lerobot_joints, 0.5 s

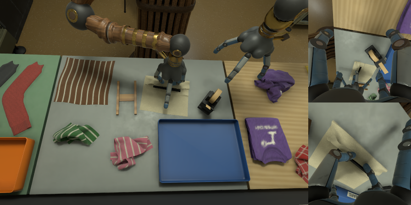R joints 40 39 -104 110 37 -97 -9, 461 6 33, 0 0 -100, 13 99 0, 39, tips 0 -29 179, 146 0 157, 0 30 179, -146 0 158. L joints 77 71 -108 135 64 -92 -64, 450 298 209, 0 0 -100, 58 82 0, 195, tips 0 110 179, 110 0 179, 0 -110 179, -110 0 179. Torso joints 479. Base. Camera 890 -125 800, -37 7 -93, 1 100 7
{"right_j1.pos": 40.0, "right_j2.pos": 38.6, "right_j3.pos": -104.3, "right_j4.pos": 109.7, "right_j5.pos": 37.3, "right_j6.pos": -96.6, "right_j7.pos": -9.1, "right_grip.pos": 20, "right_thumb_x.pos": 0.0, "right_thumb_y.pos": -29.4, "right_thumb_z.pos": 179.0, "right_index_x.pos": 146.2, "right_index_y.pos": 0.0, "right_index_z.pos": 157.5, "right_middle_x.pos": 0.1, "right_middle_y.pos": 29.6, "right_middle_z.pos": 178.5, "right_ring_x.pos": -146.0, "right_ring_y.pos": -0.2, "right_ring_z.pos": 157.6, "left_j1.pos": 76.8, "left_j2.pos": 71.1, "left_j3.pos": -107.7, "left_j4.pos": 135.4, "left_j5.pos": 64.1, "left_j6.pos": -91.7, "left_j7.pos": -64.1, "left_grip.pos": 100, "left_thumb_x.pos": 0.0, "left_thumb_y.pos": 109.9, "left_thumb_z.pos": 178.7, "left_index_x.pos": 109.8, "left_index_y.pos": -0.1, "left_index_z.pos": 178.6, "left_middle_x.pos": 0.0, "left_middle_y.pos": -110.1, "left_middle_z.pos": 178.7, "left_ring_x.pos": -109.8, "left_ring_y.pos": 0.1, "left_ring_z.pos": 178.8, "t1.pos": 478.7, "forward.pos": 0.0, "left.pos": 0.0, "turn_left.pos": 0.0}

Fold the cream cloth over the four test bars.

{"right_j1.pos": 40.0, "right_j2.pos": 38.5, "right_j3.pos": -104.4, "right_j4.pos": 109.3, "right_j5.pos": 37.1, "right_j6.pos": -96.2, "right_j7.pos": -9.2, "right_grip.pos": 20, "right_thumb_x.pos": 0.0, "right_thumb_y.pos": -29.4, "right_thumb_z.pos": 179.0, "right_index_x.pos": 146.6, "right_index_y.pos": 0.0, "right_index_z.pos": 157.2, "right_middle_x.pos": 0.1, "right_middle_y.pos": 28.6, "right_middle_z.pos": 178.9, "right_ring_x.pos": -146.4, "right_ring_y.pos": -0.2, "right_ring_z.pos": 157.4, "left_j1.pos": 76.8, "left_j2.pos": 71.1, "left_j3.pos": -107.7, "left_j4.pos": 135.4, "left_j5.pos": 64.1, "left_j6.pos": -91.7, "left_j7.pos": -64.1, "left_grip.pos": 100, "left_thumb_x.pos": 0.0, "left_thumb_y.pos": 109.4, "left_thumb_z.pos": 178.6, "left_index_x.pos": 110.0, "left_index_y.pos": -0.1, "left_index_z.pos": 178.5, "left_middle_x.pos": 0.0, "left_middle_y.pos": -110.0, "left_middle_z.pos": 178.8, "left_ring_x.pos": -109.7, "left_ring_y.pos": 0.1, "left_ring_z.pos": 178.2, "t1.pos": 478.7, "forward.pos": 0.0, "left.pos": 0.0, "turn_left.pos": 0.0}
